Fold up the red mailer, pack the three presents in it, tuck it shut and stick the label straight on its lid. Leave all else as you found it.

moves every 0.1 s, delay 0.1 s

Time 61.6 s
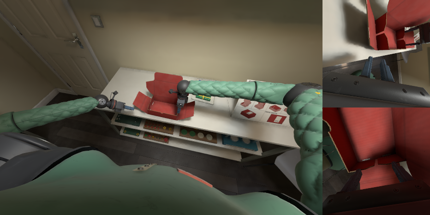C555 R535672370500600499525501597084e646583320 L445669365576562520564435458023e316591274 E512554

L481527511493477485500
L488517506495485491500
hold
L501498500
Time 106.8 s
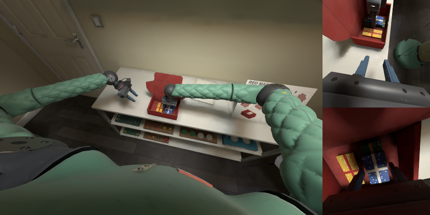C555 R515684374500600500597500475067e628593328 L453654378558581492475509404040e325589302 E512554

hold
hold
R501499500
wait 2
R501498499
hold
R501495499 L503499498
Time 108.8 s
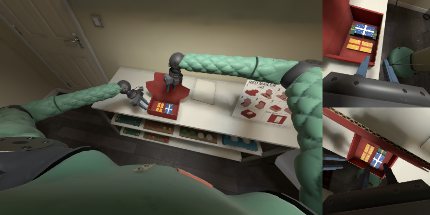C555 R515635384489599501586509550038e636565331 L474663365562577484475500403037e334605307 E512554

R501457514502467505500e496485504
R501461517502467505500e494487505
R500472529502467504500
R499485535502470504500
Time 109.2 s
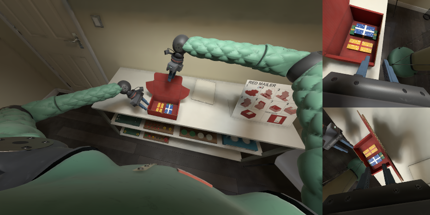C555 R515618391482598496551512585032e636558331 L474664365562577484475500403037e335605307 E512554

R499494525501481503500
R501498509501493501500
hold
hold
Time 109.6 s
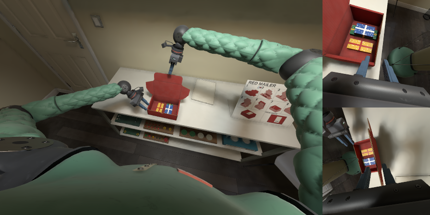C555 R515614402480598492524513596032e631559334 L475664365562577484475500403037e335605306 E512554

hold
hold
hold
R500499499
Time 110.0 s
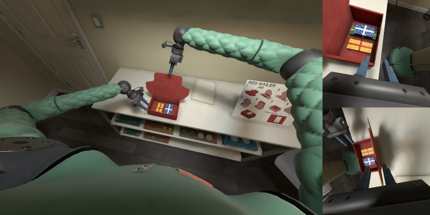C555 R515614402480598493524512596032e631559334 L474664365562577484475500403037e334605307 E512554

hold
hold
hold
R500511498501500500500 L510512497
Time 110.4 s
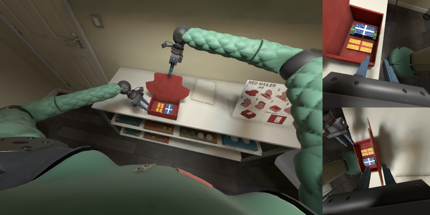C555 R515614401480598493524512596032e631558334 L474664365562577484475500403037e335605307 E512554

R499523498502500500497 L519526495
R499529498e493515503 L524532494
R499525498502500500500 L521528494
R499515497 L513516495
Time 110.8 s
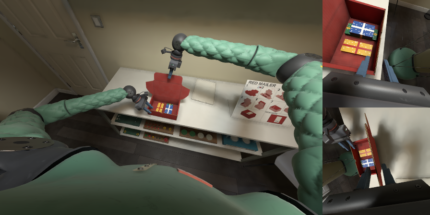C555 R514624401480598494524510596029e631562334 L482675363562577484475500403037e340613308 E512554

hold
hold
R501498498500500500488 L500499499500499500484
hold
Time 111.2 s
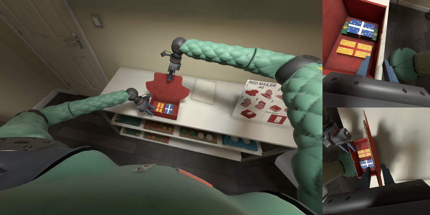C555 R514627401481598496524509597020e631564334 L484678363562577484475500403037e342616308 E512554

R501499500
hold
hold
R501498498500500500490 L501498498500500500487
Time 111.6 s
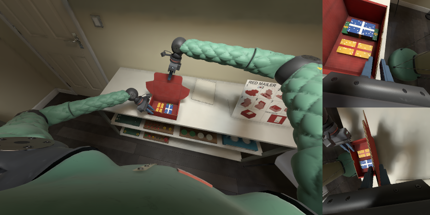C555 R514627401481598495524509597017e630564334 L484678363562576484476500403021e342616308 E512554

hold
R501498498500500500495 L501499499501500500494
hold
L500499499
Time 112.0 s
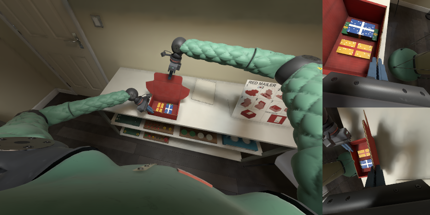C555 R514627401481598495524510597002e630564334 L484678363563576485476500403003e342616308 E512554

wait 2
R501500502512500497500
R502502506524500494500
R503503506529500492500
R503505506530500492500
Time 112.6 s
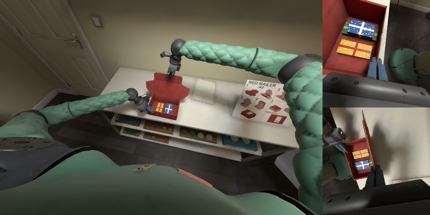C555 R514627402484598511524493597002e632562333 L484678363563576485476500403003e342616308 E512554

R503508507530500492500e500500500
R503510508529500492500e496505502
R503512508528500492500e495513502
R503513507528500493500e493519502
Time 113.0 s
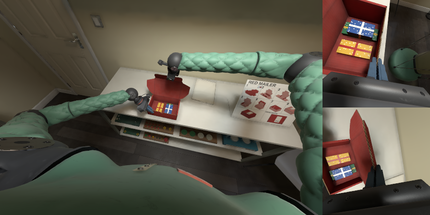C555 R515629406495585552521450584002e634560332 L484678363563576485476501403003e342616309 E512554

R503515507528500493500e492524502
R503516507528500493500e488528503
R504518508528500493500e486531503
R504518507527500493500e485530503
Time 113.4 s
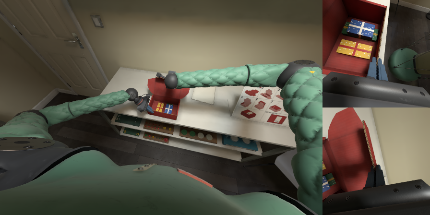C555 R516635410503556583514418555002e632569333 L484678363563576485476501403003e342616309 E512554

R504519508527501493500
R504518507525501493500
R502512503515501496500
hold
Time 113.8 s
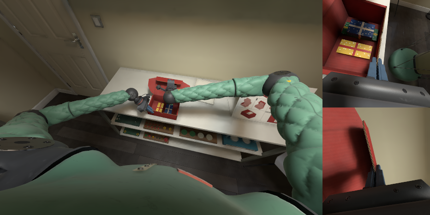C555 R517642414506518598505402518002e626581333 L484678363563576485476501403003e342616308 E512554

R501501498500501500500
R501499495
R498489483e500497501
R494479469e500493502
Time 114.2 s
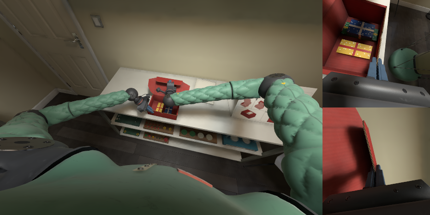C555 R517643413507513599503401513002e625583333 L484678363563576485476501403003e342616308 E512554

R491477459499500500500e501495501
R490481456e499501500
R490488455e496506500
R489494453e493510501
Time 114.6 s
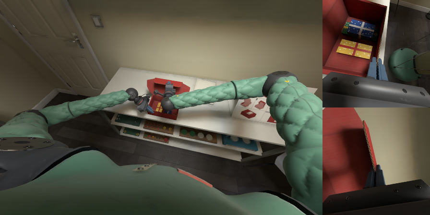C555 R513634398507513599503401513002e626581334 L484678363563576485476501403003e342616309 E512554

R489500453e491514501
R490505456500500500524e490516501
R494505473
R498502489
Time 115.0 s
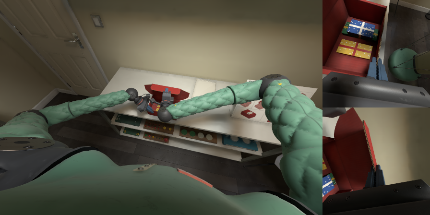C555 R509634379507513599503401512002e623585334 L484678363563576484476500403003e342616309 E512554

hold
hold
hold
R501496477500500500503 L501499499500500501512
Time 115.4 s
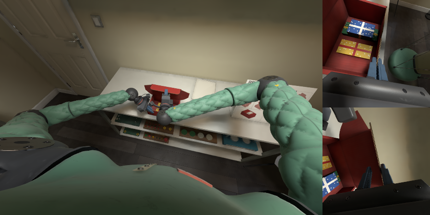C555 R508635377507513599503401513026e622587334 L484678363563576484475500403003e342616309 E512554

R504493457498500501505e505508495 L501499499500500501527
R518495461490497506500e527498484
R533497477482495510500e553483472 L499496499500499500524
R542499488477494512500e566467464 L490483502
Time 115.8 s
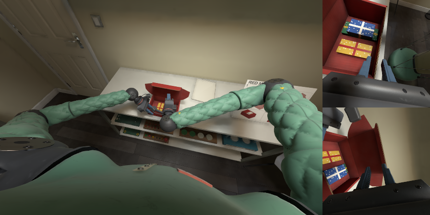C555 R513633364503524597508403523031e628588331 L484678363563576484475500403035e343616309 E512554

R545500493475494514500e568461456 L478470505
R544500496474494515500e569459448 L473464513501500501500
R542501497473493514503e563460443 L476466519501501502500
R539501504473493514500e553455447 L478465526502500502500
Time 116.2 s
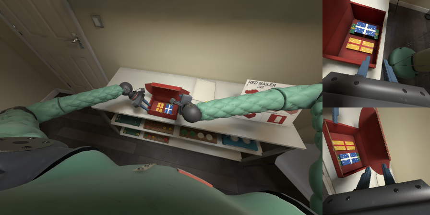C555 R531634361487556582522421558031e656573312 L475666368562577485476500403034e336608308 E512554

R536502513473493515500 L480467530502500502500
R528502519476493514500 L483470530502500502500
R521501523479494512500 L485474527501500503500
R514501523482496510500 L487478521501500502500
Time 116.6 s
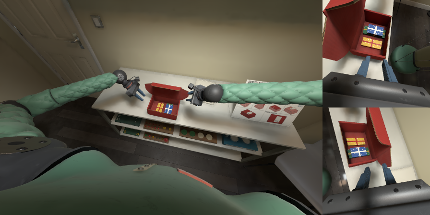C555 R545636368466577554528454584034e673555293 L466653381559579487476502403034e333600310 E512554

R512501523483496509500 L488479520502500502500
R511501522484496508500e491481512 L493481519
R512500522485496508500e494501509 L497482520501500501500e510500516
R512501521485496508500e497522506 L500485521501500501500e508501512
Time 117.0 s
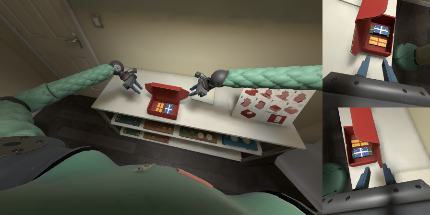C555 R550636378453583531527480594034e673543294 L462644390558581488476503403034e334597313 E512554

R510500517487497508500e497529505 L503484524e516504519
R506500508492498505500e497520505 L511484533500500501500
Re497510504 L515485535e530513532
L510490521
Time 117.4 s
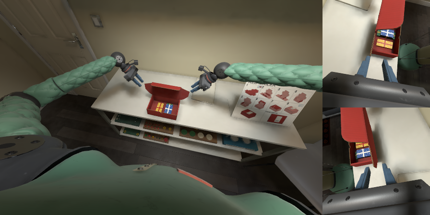C555 R553636384445582517524497597034e672550294 L464637402557582488475503403034e339597320 E512554

L503495505
hold
R500498498
hold
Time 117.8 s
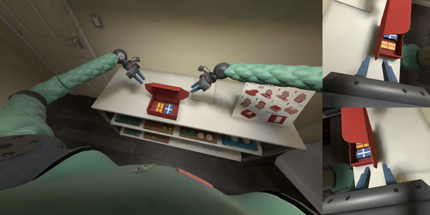C555 R553637384445582517524497597034e672551294 L466637406557582488476503403034e343599324 E512554

hold
R501500500
hold
R501499499 L501498499
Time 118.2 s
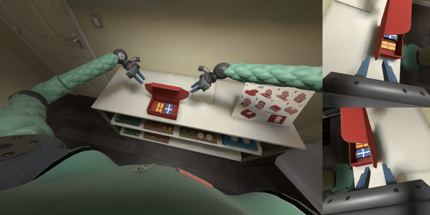C555 R553637384445582517524497597034e672551294 L466637406557582488476503403034e343599324 E512554

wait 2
R493508496503503499497 L507508494503499499497
R486518494505505499496 L513518491505498499495
R483523497 L516523492504499499500
R485522502502501500500 L516521496
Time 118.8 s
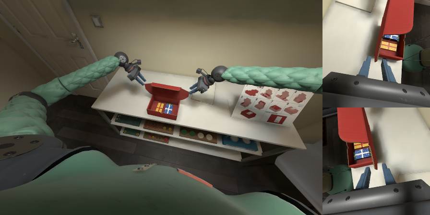C555 R550641383447582522528493596030e671552296 L468641404557582492477507403030e343601323 E512554

R492514503e488509515 L510513499
R497504501
R500498499500500500500
R501498497500500500488 L501498497500500500488
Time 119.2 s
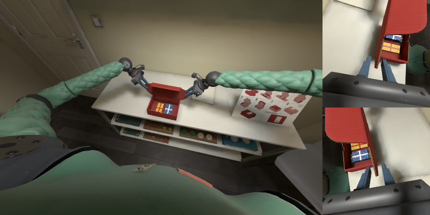C555 R545648384447581523529491595030e668555300 L473648403558581493477508403029e345605323 E512554

hold
hold
hold
R500499499500500500490 L500498499500500501490
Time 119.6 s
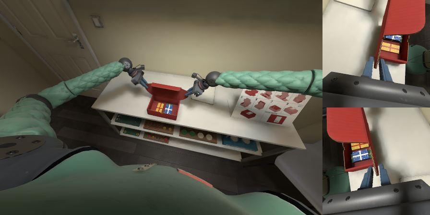C555 R546648385447581523529491595018e668555300 L473648403558581493477508403017e346605324 E512554

hold
hold
hold
R501498499500500500493 L501498499500500500495
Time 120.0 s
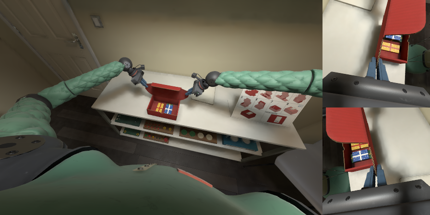C555 R545648384447581523529492595006e668555300 L473648403557582493477508403005e346605324 E512554

hold
hold
hold
hold
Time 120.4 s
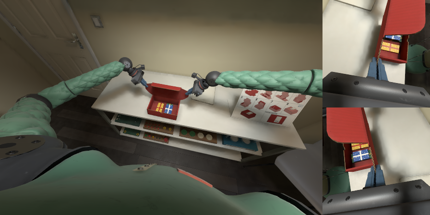C555 R546648384447581523529492595002e668555300 L473648403557582493477508403002e346605324 E512554

hold
hold
hold
R500497498 L500498498
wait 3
R499499494500511501500e502516496 L500499494500489499500
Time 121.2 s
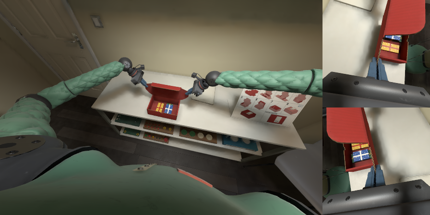C555 R545647384447582523529492595002e668555300 L473648403558581493477508403002e345605324 E512554

R497500491501522502500e507533487 L500499490500478498500
R495500488501526502500e506544485 L500498488500473498500
R494499489501528503500 L502499488499472498500
R493501490500529503500 L503500489499471498500
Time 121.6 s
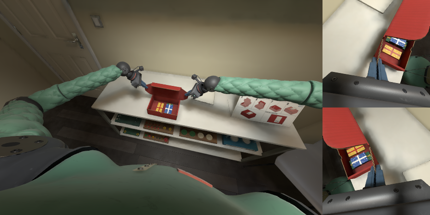C555 R544647381455580539556492582002e671566295 L472647400559580511508508401002e340603318 E512554

R491501492500532503500 L504501489499468497500
R490501493501534503500 L505501488499466497500
R488500493501536503500e478540515 L507501488499465497500
R488500494501535503500e472536521 L509500489499466497500
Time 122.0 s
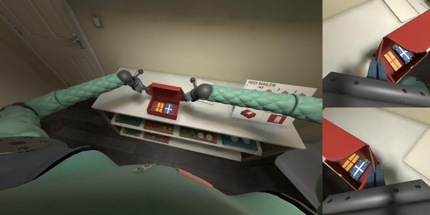C555 R540648378475578557589494546002e668583294 L474648395550578538554506416002e337606312 E512554

R487500496501535503500e466535526 L511500490499465497500
R487500497501534503500e462535527 L512500491499465497500
R487499499501535503500e457533529 L513499493499464497500
R487499500501533503500e456530527 L513499494500466497500
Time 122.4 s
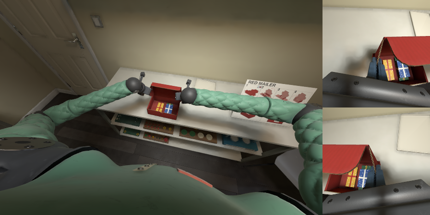C555 R535648377504577564600498495002e655597304 L478648392528577557589502455003e347621311 E512554

R491501497504521501500 L508501494503479497500
R496503493508506499500 L502503492508494497500
R498505488513499496500 L498506488513500497500
R497508484517500495500 L497509485518500496500
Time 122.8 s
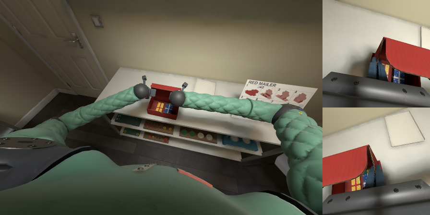C555 R532649376520571568596501471002e643606309 L480649389516571568598499478002e357634309 E512554

R497511484520501495500e493515497 L496512485520500495500
R497513486521500495500e492513498 L496514486521500495500
R497516487522500494500e490516497 L497516487522499494500
R498518487523501494500e487519497 L497518487523499494500
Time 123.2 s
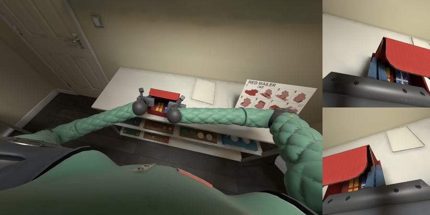C555 R530654370524546585596502472002e641612309 L479654384521546586597498478002e351638294 E512554

R498516488521500495500e488517498 L498517488520500495500
R499512491516500496500e490512500 L499512491515500496500
R500506495509501498500 L500507495508500498500
hold
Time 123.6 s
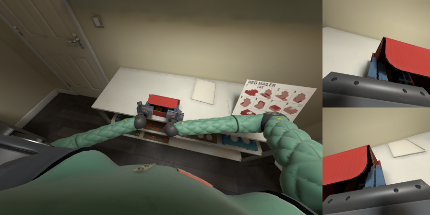C555 R529661366527520594596502472002e637619308 L478661380523520595597497477002e350645278 E512554

hold
hold
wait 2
L500499499500500500510
hold
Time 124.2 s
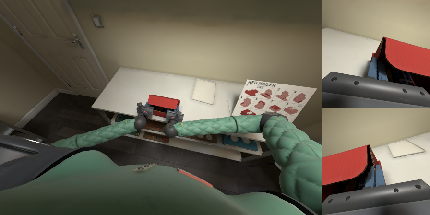C555 R529661366527519594596503472002e636620308 L478661380523519595597498477002e350646276 E512554

hold
hold
L501498499500499500512
hold
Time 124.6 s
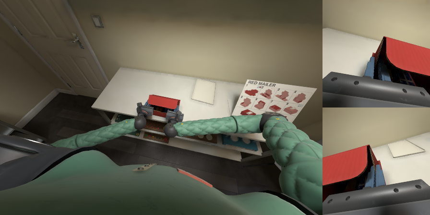C555 R529661366527520594596503472002e636620308 L478662380523519595597498477022e350645276 E512554

hold
hold
L498497490
L493493471
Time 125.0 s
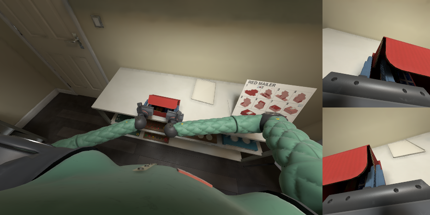C555 R529661366527520594596503472002e636620308 L478661379522519596597498478024e351646276 E512554

L485488465497504503504e475480483
L475484478492512510500e459456494
R500499499 L470483495488519515508e451437509
L474483504487521517500e455431521
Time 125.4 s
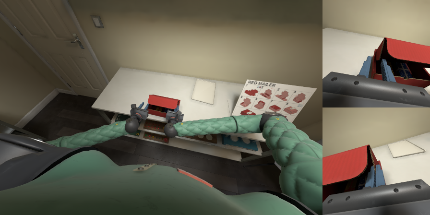C555 R529661367527519594596503472002e636620308 L470657369531529591594505466032e340636271 E512554

L480482505487522517510e464430529
L490482504487520516500e477443531
L499483504487519516500e489459532
L503483503487519516509e498474531
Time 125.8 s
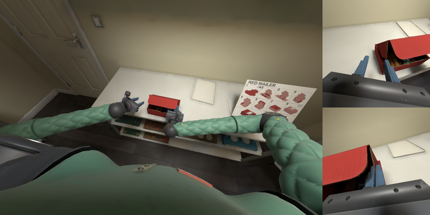C555 R530661366527519594596502472002e637620308 L463650371546555570576516438042e324608280 E512554

L503483502488518515500e504485528
L504483502487519515510e510499527
L504481503486521517500e519514529
L504480502485524519509e530531533
